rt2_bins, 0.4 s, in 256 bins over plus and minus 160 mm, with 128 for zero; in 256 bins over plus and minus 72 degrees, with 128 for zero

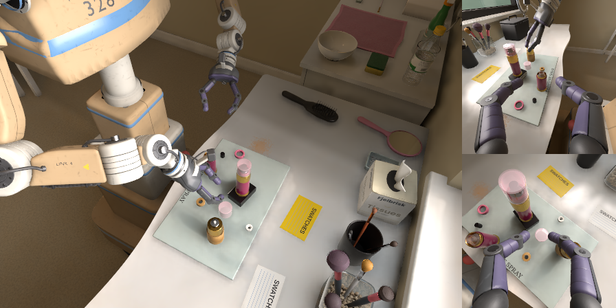R 445 -165 129, 46 37 -81, 62 -78 -1, 30, tips 0 -24 146, 0 23 147. L 323 55 171, 31 -89 -34, -94 -33 0, 55, tips 0 37 146, 0 -35 147. Base. Camera 671 -538 839, -28 54 -79, 88 47 1

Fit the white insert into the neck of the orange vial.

0 187 120 97 127 130 85 194 128 128 128 128 128 128 128 128 128 128 128 128 142 128 128 128 128 128 128 128 128 128
